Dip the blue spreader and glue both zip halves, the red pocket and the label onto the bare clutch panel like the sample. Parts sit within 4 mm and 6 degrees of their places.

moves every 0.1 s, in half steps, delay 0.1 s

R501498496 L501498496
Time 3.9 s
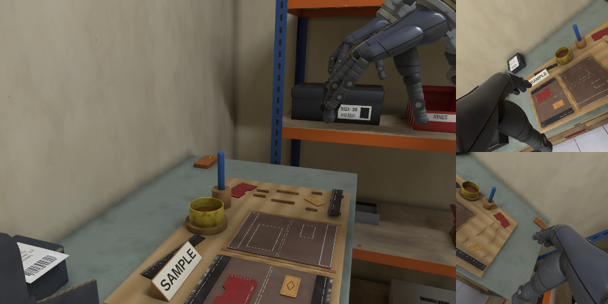C518 R576522481500600500405500531096t515488623i521606624m504606625r487607622l472604602e658520495 L545526373500600500595500470096t515512623i521394624m504394625r487393622l472396602e623517395

B503502495
B509507483
B518515467
R497500497 L497502497 B526521452
B533525441
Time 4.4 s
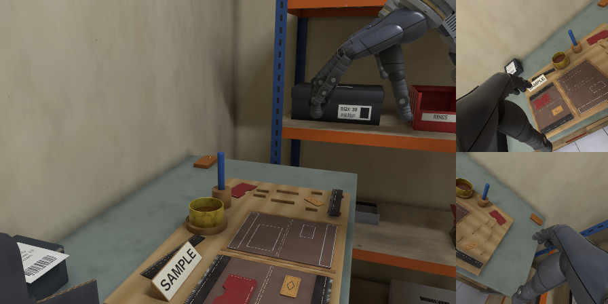C518 R579522485500600500407500537096t515488623i521606624m504606625r487607622l472604602e659520493 L541526379500600500593500463096t515512623i521394624m504394625r487393622l472396602e620517395

B537528434
B538529432
B536527435
B533524442
B526520452
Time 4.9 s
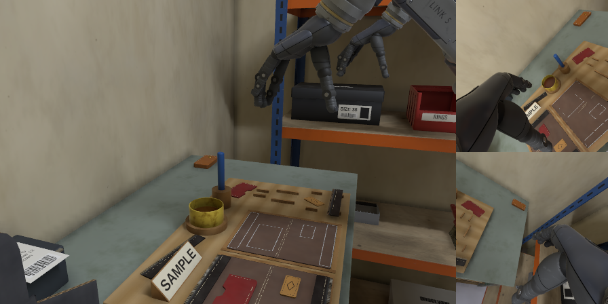C518 R586522497500600500419500559096t515488623i521606624m504606625r487607622l472604602e667520485 L523526403500600500581500442096t515512623i521394624m504394625r487393622l472396602e605517400

B518514466
B509507483
hold
hold
hold
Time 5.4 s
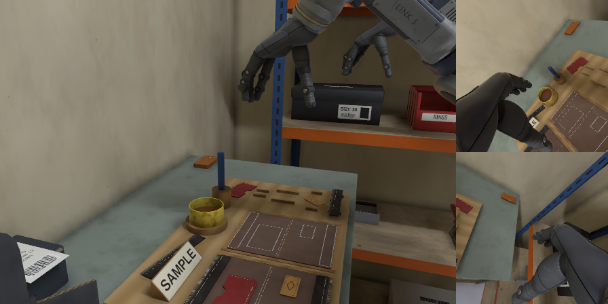C518 R590522501500600500424500565096t515488623i521606624m504606625r487607622l472604602e670520481 L519526413500600500576500435096t515512623i521394624m504394625r487393622l472396602e599517403

hold
hold
L497500497
L498494500501500502500
L493486502502502507500
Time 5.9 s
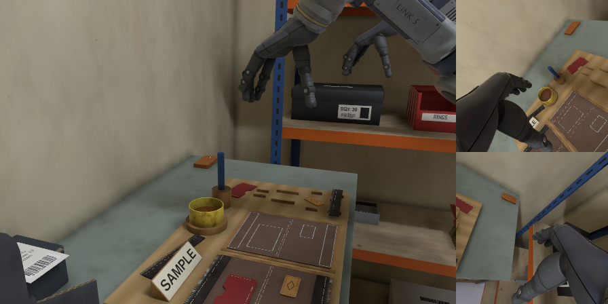C518 R589522501500600500424500565096t515488623i521606624m504606625r487607622l472604602e670520481 L519526413500600500576500435096t515512623i521394624m504394625r487393622l472396602e599517403

L483474508503504511500e481508503
L473462516506504516500e470512505
L463452522507506522500e464514505
L458442526507510529500e458516504
L457432532508512533500e446520503
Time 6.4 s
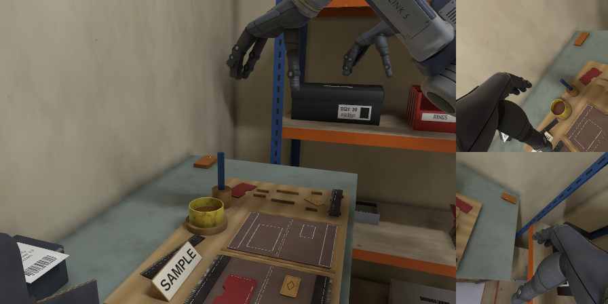C518 R590522501500600500424500565096t515488623i521606624m504606625r487607622l472604602e670520481 L512516418485599504572514432096t515512623i521394624m504394625r487393622l472396602e594519404

R503498497 L460426537507514537500e442522500
L462424542503516538500e435524498
L465426547500518539500e427524494
L470434552498522541500e423530486
L475446558492524541500e418528481
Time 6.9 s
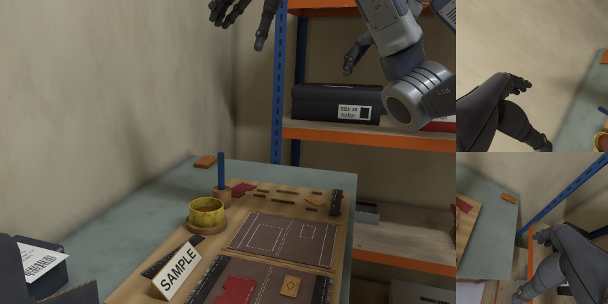C518 R590522501500600500424500565096t515488623i521606624m504606625r487607622l472604602e670520481 L501498429456589511554536424096t515512623i521394624m504394625r487393622l472396602e577524404

L480464563486526538500e416530474
L483490566481528534500e414532466
L485514566478528528500e416532458
L495524569485526517500e420522457
L513518571497526503500e424504460
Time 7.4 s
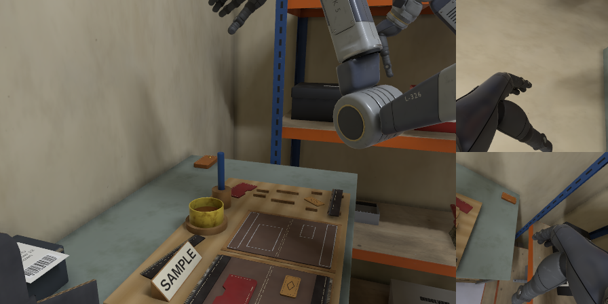C518 R590522501500600500424500565096t515488623i521606624m504606625r487607622l472604602e670520481 L494492450431571513518534408096t515512623i521394624m504394625r487393622l472396602e554532396

L526522567502524492500e427494461
L526532558502520484500e432488460
L523550547500516475500e435486456
L514564535497510470500e440486454
L505576520494504467500e444484453
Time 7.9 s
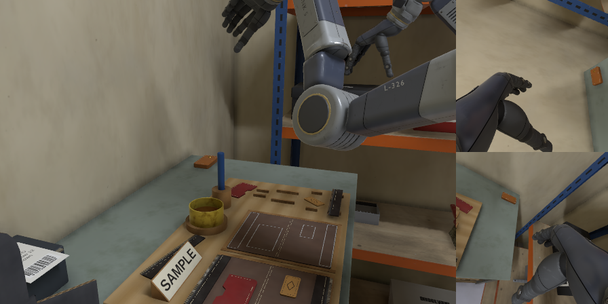C518 R590522501500600500424500565096t515488623i521606624m504606625r487607622l472604602e670520481 L500502467443579523505531405096t515512623i521394624m504394625r487393622l472396602e535530385

L496584507492498465500e448484452
L489586495491494465500e453484451
L483586485489490464500e460484455
L477582476491486465500e465486458
L474576471490484466500e470486457
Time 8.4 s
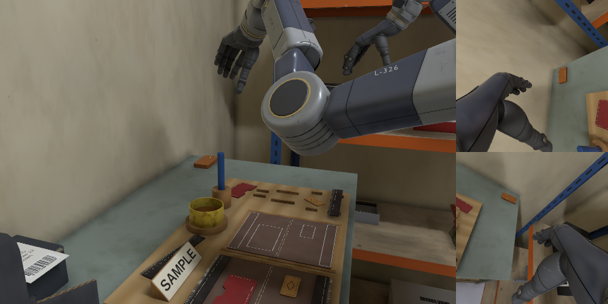C518 R590522501500600500424500565096t515488623i521606624m504606625r487607622l472604602e670520481 L498527467471595512518518403096t515512623i521394624m504394625r487393622l472396602e521526372

L474568466491482471500e475486463
L475558467492482473500e479488468
L479550470493484478500e484490473
L480538472494486482500e487490478
L486528476497488487500e491496485
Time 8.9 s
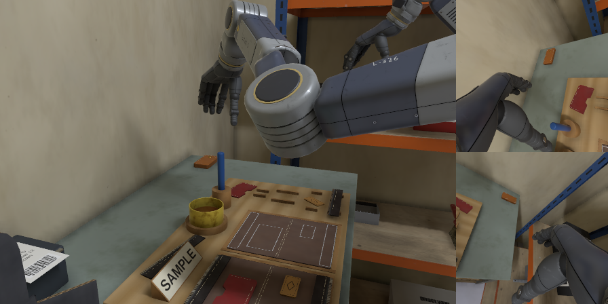C518 R590522501500600500424500565096t515488623i521606624m504606625r487607622l472604602e670520481 L492544459494600502537504407096t515512623i521394624m504394625r487393622l472396602e514523362

L490518483498492491500e494496490
L496508491499496496500
hold
hold
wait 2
L503498495
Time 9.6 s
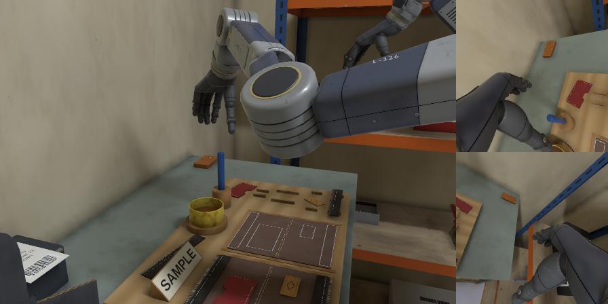C518 R590522501500600500424500565096t515488623i521606624m504606625r487607622l472604602e670520481 L491548456500600500542500409096t515512623i521394624m504394625r487393622l472396602e513522359

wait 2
L501498496
hold
L500500498t500498501i500502501m500502500r500503500l500502501
L500516498t500490501i500510501m500511500r500511500l500508504
L501538496t500489501i500511501m500512500r500512500l500508504
L499548496500500498500t500487500i500512500m500512500r500512500
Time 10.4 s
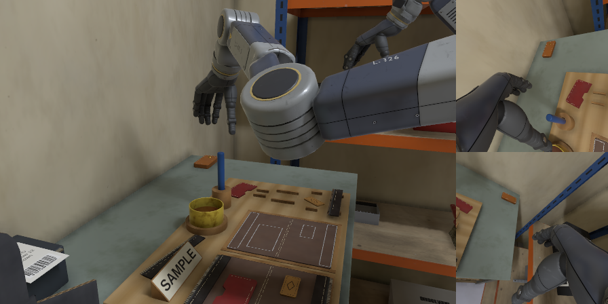C518 R590522501500600500424500565096t515488623i521606624m504606625r487607622l472604602e670520481 L491548456500600500542500409096t515511623i521396625m504395625r488395622l472397603e513523358

L499546496t500488500i500511500m500512500r500512500l501505503
L501530496t500487500i500512500m500512500r500512500l501512503
Lt500486500i500512500m500512500r500512500l500514503
Lt500487500i500511500m500512500r500512500l500512501
Lt500499500i500501500m500501500r500505500
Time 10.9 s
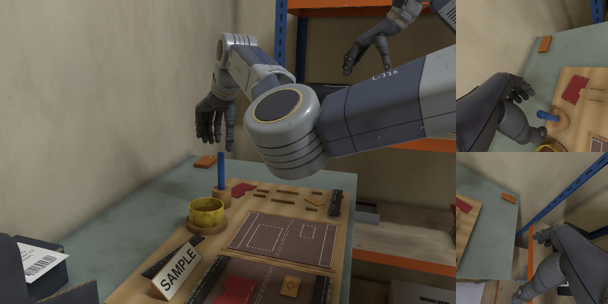C518 R590522501500600500424500565096t515488623i521606624m504606625r487607622l472604602e670520481 L491559456501600500542500409060t515491624i521416626m504415625r488415622l473412610e514529357

Lt500489498i500506499m500503499r500505500l500505499
Lt500498500i500505500m500505500r500504500l500502500
Lt500497500i500505500m500505500l500504500
Lt500500501i500502500m500504500
Lt501489498i500505499
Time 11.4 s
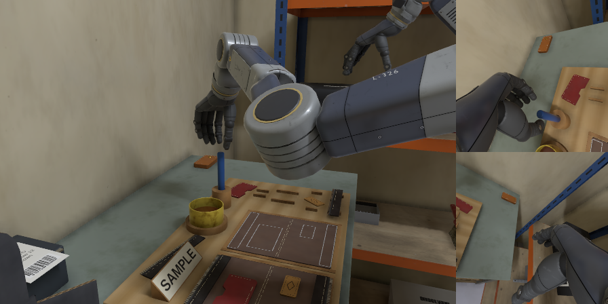C518 R590522501500600500424500565096t515488623i521606624m504606625r487607622l472604602e670520481 L491558456501600500542500409038t515479624i521427625m504426625r488427622l473423609e514528357

L501512496t500499500i500501500
L503534495500500502500t500494499i500504500m500503500
L505552495t499505501i500498500m500501500e506520493
L505558495i500498500
L501554496
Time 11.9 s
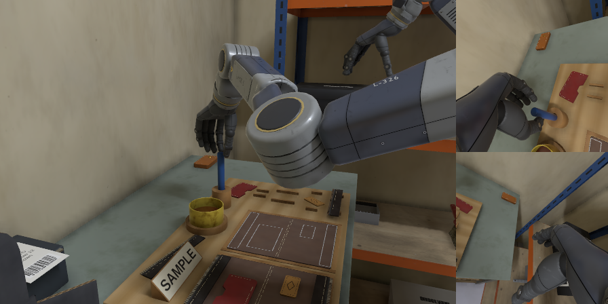C518 R590522501500600500424500565096t515488623i521606624m504606625r487607622l472604602e670520481 L492565455500600500541500409030t515474624i521430625m504429625r488427622l473425609e515531356

L501548496
L503534497
hold
L500502498
hold
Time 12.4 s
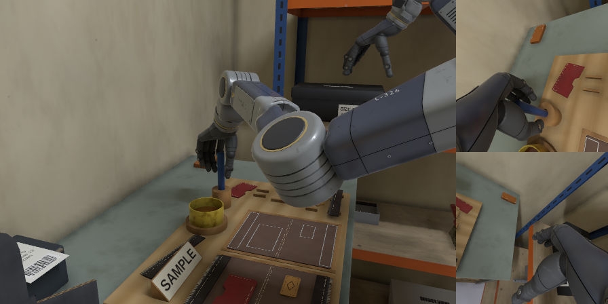C518 R590522501500600500424500565096t515488623i521606624m504606625r487607622l472604602e670520481 L492576455500600500542500409035t515478624i521428625m504428625r488427622l473425609e517537355

hold
Lt500495500i500504500m500504500r500505500l500504500
hold
Li500504500m500504500r500505500l500504500
Lt500496500i500504500m500504500r500505500l500505500
Lt500496500i500504500m500504500r500505500l500505500
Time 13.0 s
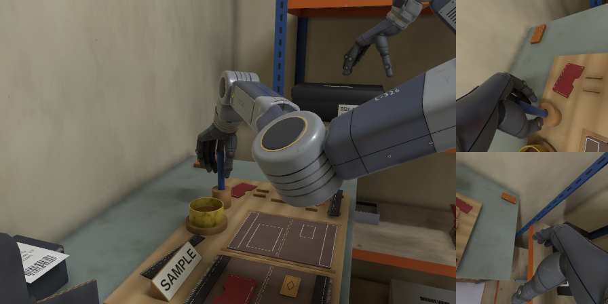C518 R590522501500600500424500565096t515488623i521606624m504606625r487607622l472604602e670520481 L492576455500600500542500409026t515473624i521432625m504432625r488433622l473429609e517537355

Lt500496500i500504500m500504500r500505500l500505500
Lt500496500i500504500m500504500r500505500l500505500
Lt500496500i500504500m500504500r500505500l500505500
Lt500496500i500504500m500504500r500505500l500506500
Lt500496500i500504500m500505500r500505500l500506500
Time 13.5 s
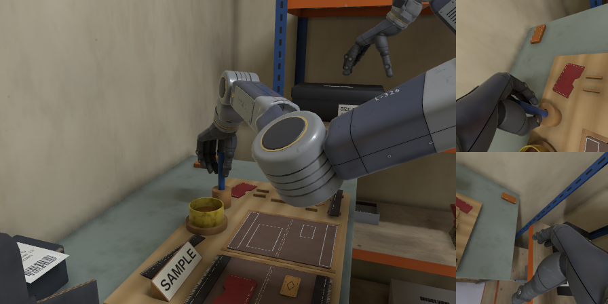C518 R590522501500600500424500565096t515488623i521606624m504606625r487607622l472604602e670520481 L492576455500600500542500409015t515468624i521437625m504438625r488440622l472437609e517537355

Lt500498500i500504500m500502500r500505500l500506500
Lt500501500i500505500m500499500r500505500l500506500
Lt500496499i500501500m500501500r500501500l500501500
Lt501491498i500502499m500503499
Lt501491498i500501499m500503499
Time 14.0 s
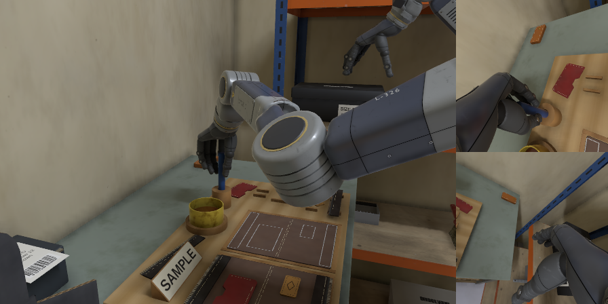C518 R590522501500600500424500565096t515488623i521606624m504606625r487607622l472604602e670520481 L492576455500600500542500409011t515467625i521441626m504440626r488446622l472445609e517536355

Li500503499m500503499r500501500l500501500
L501488496t500494498i500504499m500504499
L500468498
L500452498
L503444497
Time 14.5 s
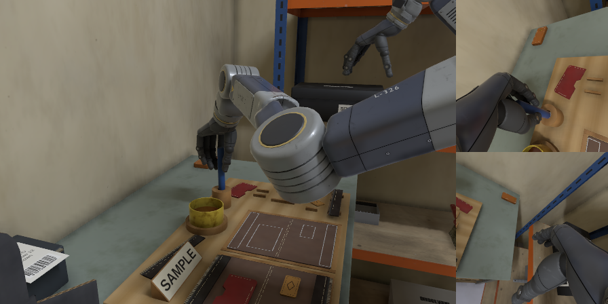C518 R590522501500600500424500565096t515488623i521606624m504606625r487607622l472604602e670520481 L492572455500600500542500409010t515465624i521441626m504440626r488447622l472445609e516535355

L501444496
L500450498e490470506
L502466499
L500484498
hold
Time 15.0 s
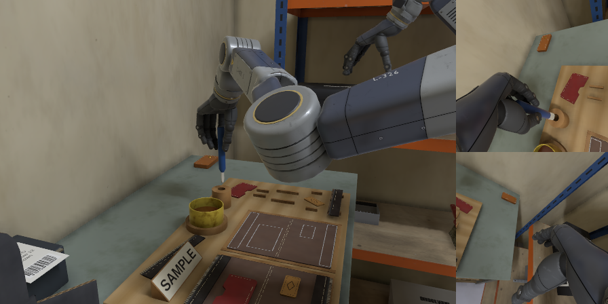C518 R590522501500600500424500565096t515488623i521606624m504606625r487607622l472604602e670520481 L492560455500600500542500409010t515465624i521441625m504440626r488447622l472445609e514529356

hold
hold
L491498465
L478496432
L468496409
L467500403
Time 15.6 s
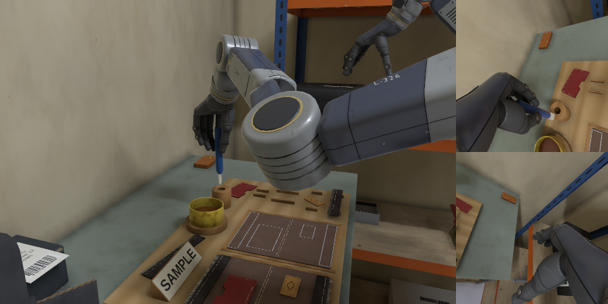C518 R590522501500600500424500565096t515488623i521606624m504606625r487607622l472604602e670520481 L490560449500600500542500409010t515465624i521441625m504440626r488447622l472445609e513531350

L473524419e500524436
L483548446
L492558473
L498556491
L500536498498498500500i499503499
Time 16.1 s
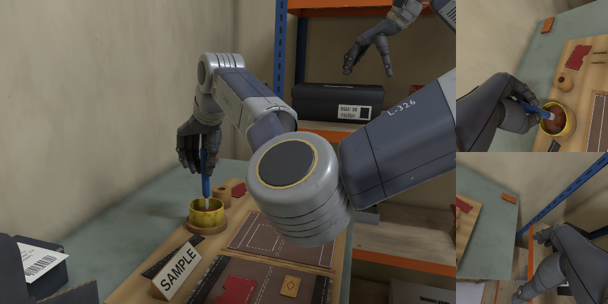C518 R590522500500600500424500565096t515488623i521606624m504606625r487607622l472604602e670520481 L483568431500600500541500409010t515465624i521441625m504440626r488447622l472445609e514539335

hold
hold
hold
hold
L500466498
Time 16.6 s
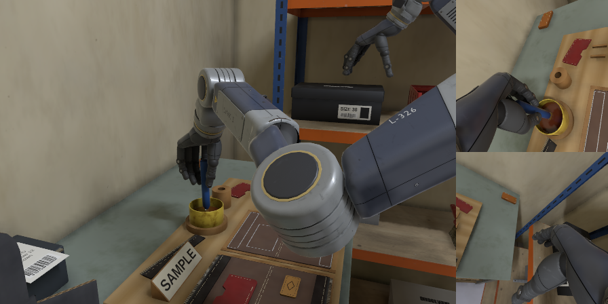C518 R590522501500600500424500565096t515488623i521606624m504606625r487607622l472604602e670520481 L483573431500600499542499409010t515465624i521441625m504440626r488447622l472445609e515541335

L503438497500502498500
L525434492e485470500
L553448485499500498500e492484492
L578474479e502506484
L593498474i500504499m501504498e512526478
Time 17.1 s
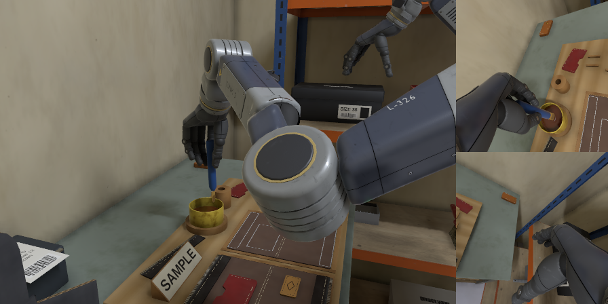C518 R590522501500600500424500565096t515488623i521606624m504606625r487607622l472604602e670520481 L489560430501600499542498409010t515465624i521441625m504440626r488447622l472445609e513536334

L600514474t499492498m501505498e516532477
L600524474e519534482
L599526476e522536485
L599526476t500491498e523536489
L598526473e523534491
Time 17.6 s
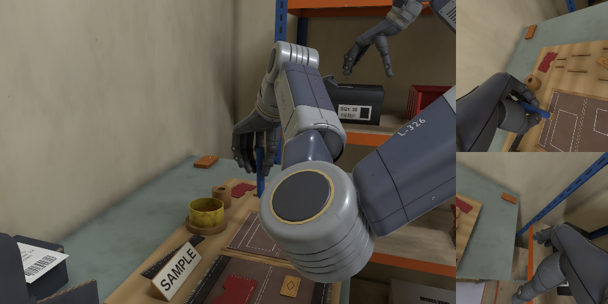C518 R590522501500600500424500565096t515488623i521606624m504606625r487607622l472604602e670520481 L515564423501600499542498409010t515465624i521441626m504440626r488447622l472445609e517545329

L593530474e524532494
L568536482e524530494
L541540492
L524528512
L517510531
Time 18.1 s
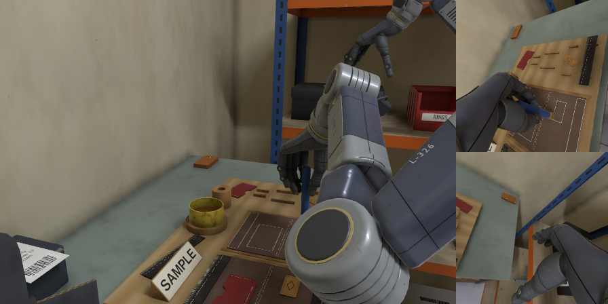C518 R590522501500600500424500565096t515488623i521606624m504606625r487607622l472604602e670520481 L536573418502600499542498409009t515465625i521441626m504440626r488447622l472445609e524554326

L517500539
L518496536
L532486519
L551480503
L559494496e504500526
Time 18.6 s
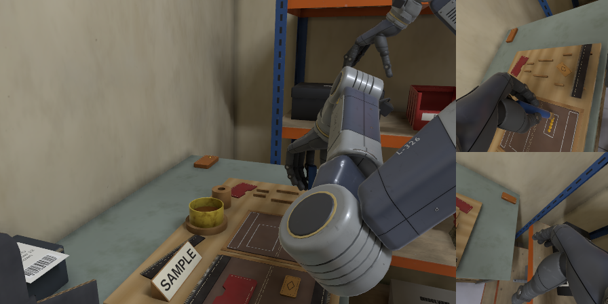C518 R590522501500600500424500565096t515488623i521606624m504606625r487607622l472604602e670520481 L541574427502600498542498409009t515465625i521441626m504440626r488447622l472445609e524553337

L551512493e509508515
L524514477e508514485
L496506460t501492497i500504498m500505497e507512458
L482500448e505510441
L479500443e508510438
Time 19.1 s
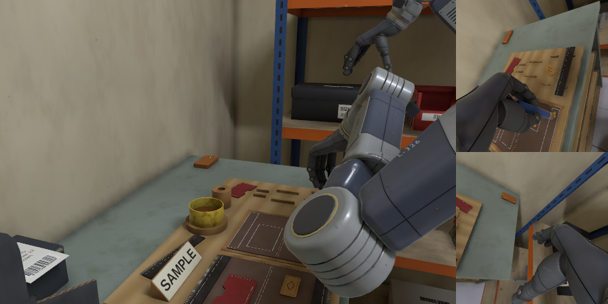C518 R590522501500600500424500565096t515488623i521606624m504606625r487607622l472604602e670520481 L550575423502600499542498409009t515465625i521441625m504440626r488447622l472445609e525555336

L479500443e510508438
L481500446t501494499i499503500m500504499
L481500446
L481500446
L481498446t500494498
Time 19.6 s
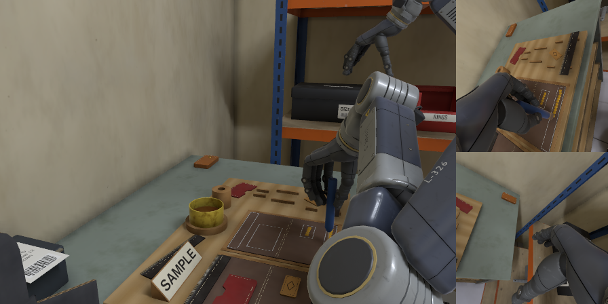C518 R590522501500600500424500565096t515488623i521606624m504606625r487607622l472604602e670520481 L545575408502600499542498409010t516466625i521441626m504440626r488447622l472445609e529557318

L483498446
L484500448e520490437
L482498458
L470482486
L457468516
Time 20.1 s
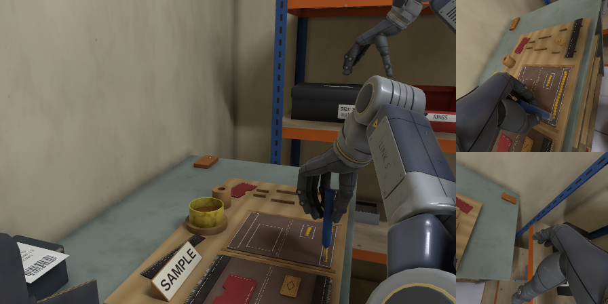C518 R590522501500600500424500565096t515488623i521606624m504606625r487607622l472604602e670520481 L540575395502600499542498409010t516466624i521441626m504441626r488447622l472445609e535556301

L438466540
L423472550
L418474555e449462545
L416474555t499492498i500504498e452458543
L416474555e459462545
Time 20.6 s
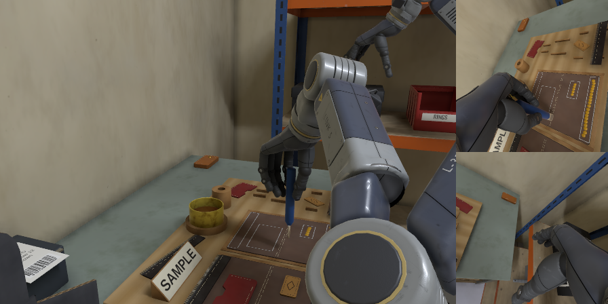C518 R590522501500600500424500565096t515488623i521606624m504606625r487607622l472604602e670520481 L522567405502600498542497409010t516466624i521441626m504441626r488447622l472445609e523549311

L416474553t500491498e465462547
L416476555e467460547
L416478555m500505498e473462551
L414482554e478464554
L416492553e484470554
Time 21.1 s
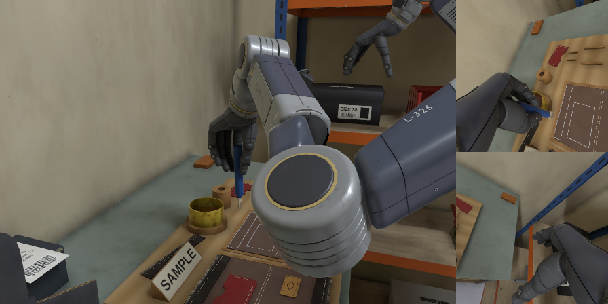C518 R590522501500600500424500565096t515488623i521606624m504606625r487607622l472604602e670520481 L499560421502600498542497409009t515465625i521441625m504440626r488447622l472445609e513537325

L434520541e493486544
L456548528
L476562512
L494558500
L501536496t500493498
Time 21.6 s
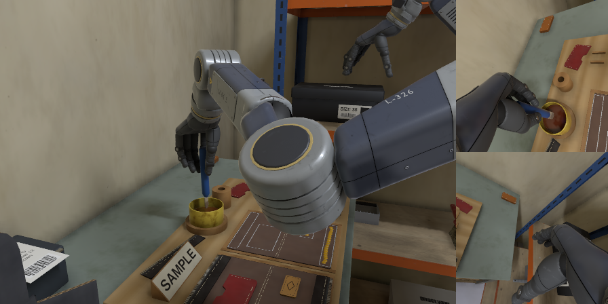C518 R590522501500600500424500565096t515488623i521606624m504606625r487607622l472604602e670520481 L483568431502600498542497409009t515465625i521441625m503441626r488447622l472445609e512535335

Lt500494498i500503499m501504498
hold
hold
hold
hold
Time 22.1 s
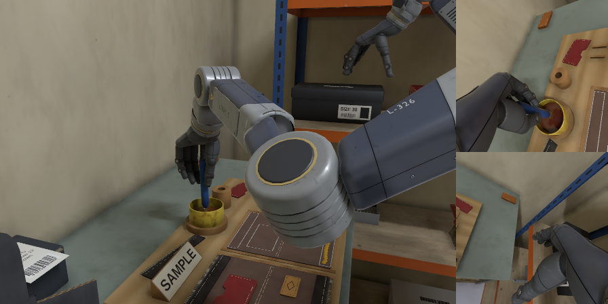C518 R590522501500600500424500565096t515488623i521606624m504606625r487607622l472604602e670520481 L483572431502600499542498409010t515466625i521442625m504441626r488447622l472445609e513538335

L502466499498500500500
L507436496497500497500
L526436480497500497500e485468494
L548456459496500499500
L565484440t500493498
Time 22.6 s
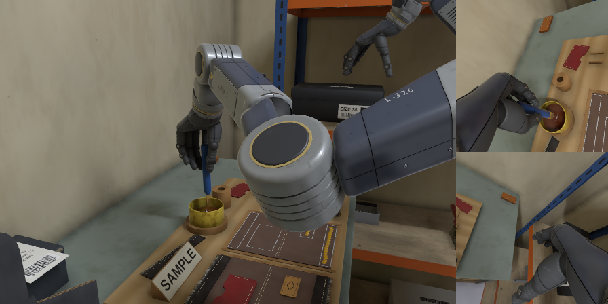C518 R590522501500600500424500565096t515488623i521606624m504606625r487607622l472604602e670520481 L485563430503600497542496409010t515466625i521442625m504441626r488447622l472445609e511533334

L575514433t500492498
L575538433t501491497i499504499e528544437
L569552439
L550558459m500505498
L531554477499502498500t500492498
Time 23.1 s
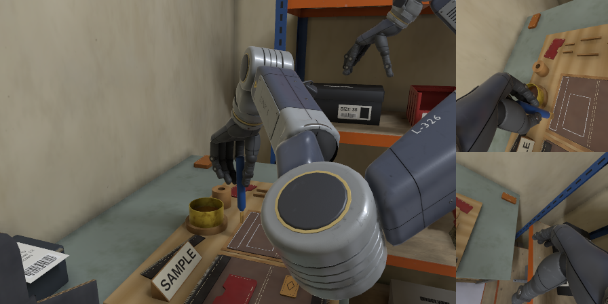C518 R590522500500600500424500565096t515488623i521606624m504606625r487607622l472604602e670520481 L504567413503600496542495409009t515465624i521441625m504440626r488447622l472445609e517543318

L527532484t500493499i500504499
L533510486t500495499i500503499m501504498
L535500484
L532498490t500494498
L528498513t500493498
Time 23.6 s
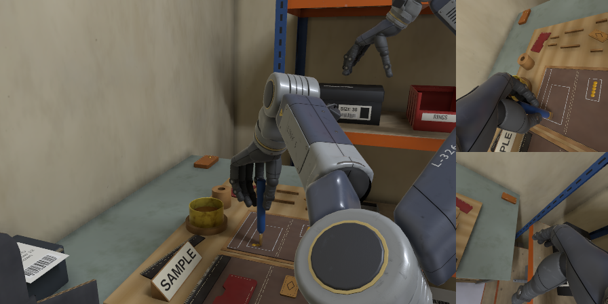C518 R590522501500600500424500565096t515488623i521606624m504606625r487607622l472604602e670520481 L512575408503600495541494409010t515466625i521442625m504441625r488447622l472445609e524550313

L523500539e482490539
L520500551
L520498553
L520498551
L515498545
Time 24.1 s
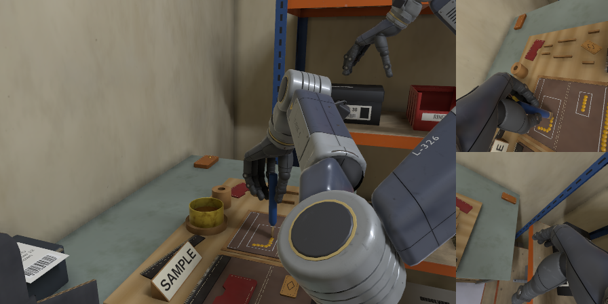C518 R590522501500600500424500565096t515488623i521606624m504606625r487607622l472604602e670520481 L519575418504600495541494409010t515466625i521442625m504441625r488447622l472445609e520548323

L496498530
L475498516
L468498510
L467494508
L466472506e483474508
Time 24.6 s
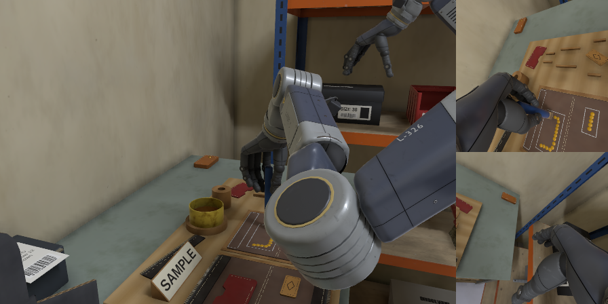C518 R590522501500600500424500565096t515488623i521606624m504606625r487607622l472604602e670520481 L516575426504600495541494409010t515466625i521442625m504441625r488447622l472445609e518546330

L460450504e477462511
L441438505e476456514
L421440509e477454519
L409454510e480456522
L404476511t500492498e486466521
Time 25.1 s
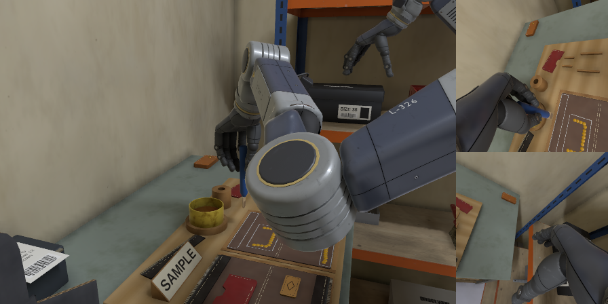C518 R590522501500600500424500565096t515488623i521606624m504606625r487607622l472604602e670520481 L501563429504600495541494409010t515466625i521442625m504441625r488447622l472445609e513537334

L421512509i500503499m500504499
L445544506t500491498i500504499
L473560501t500491497
L492558498m500505498
L501534496t500493498i500504499
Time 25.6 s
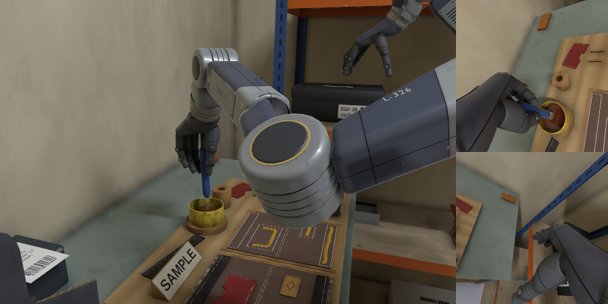C518 R590522501500600500424500565096t515488623i521606624m504606625r487607622l472604602e670520481 L483568431504600495541494409009t515465625i521441625m504440626r488447622l472445609e512535337

L501510496t500495499i500503499m500504498
hold
Lt500494498
L502494499
L500470498502498500500
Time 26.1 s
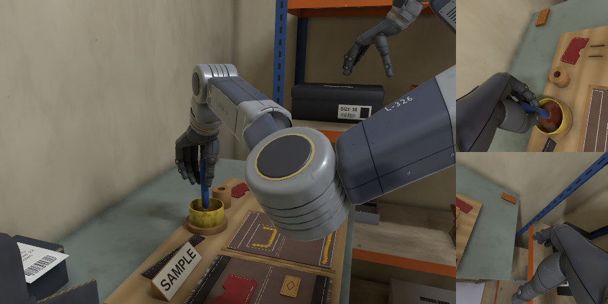C518 R590522501500600500424500565096t515488623i521606624m504606625r487607622l472604602e670520481 L483572431504600495541494409010t515466625i521442625m504441626r488447622l472445609e513537337

L501444494504498499500e488476499
L514438477e488478482
L528450456502500499500e495494464
L541478436e508516446
L550508424t501493498i499503499e519534435
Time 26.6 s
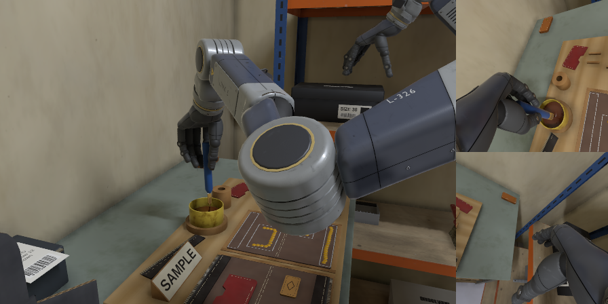C518 R590522501500600500424500565096t515488623i521606624m504606625r487607622l472604602e670520481 L486561427504600498542496409010t515466624i521442625m504440626r488447622l472445609e512534332

L550538426t501492498e531548434
L543556439t501491497i499504498m500504498e540552442
L529560460t500492498i500503499
L517554482t500494498
L514532512t500494499m501504499
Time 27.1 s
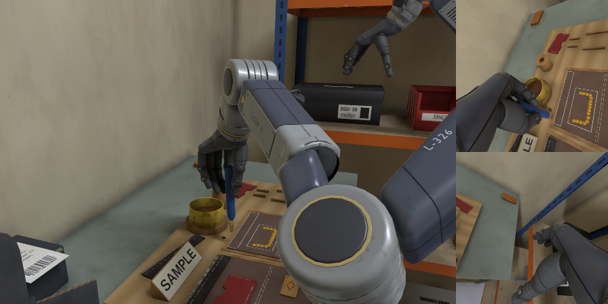C518 R590522500500600500424500565096t515488623i521606624m504606625r487607622l472604602e670520481 L497571410504600498542497409009t515465624i521441625m504441625r488447622l472445609e520546316

L515510537
L519500548
L522498551
L522498551e484486546
L520498551
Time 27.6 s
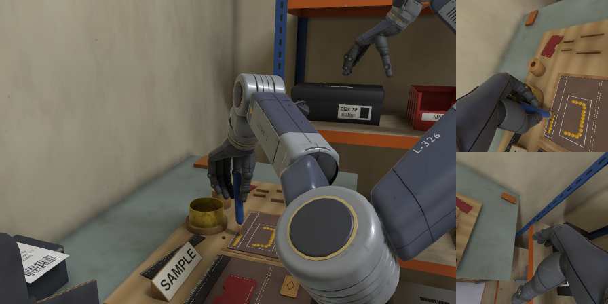C518 R590522501500600500424500565096t515488623i521606624m504606625r487607622l472604602e670520481 L501575420505600497542496409010t515466625i521441625m504440626r488447622l472445609e520548323

L520498551
L520498551
L520498551
L520498551
L519498546
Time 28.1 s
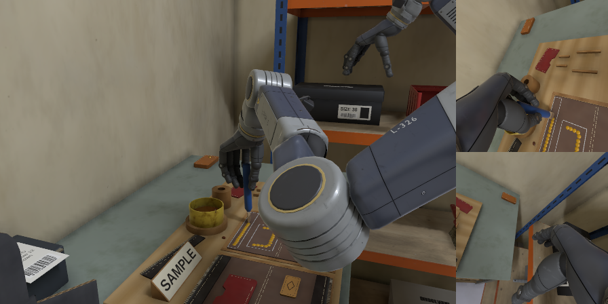C518 R590522501500600500424500565096t515488623i521606624m504606625r487607622l472604602e670520481 L507575434505600497542496409010t515466625i521441625m504440626r488447622l472445609e517544336

L514494541
L501476527e490474531
L485454517
L468442521
L453440531
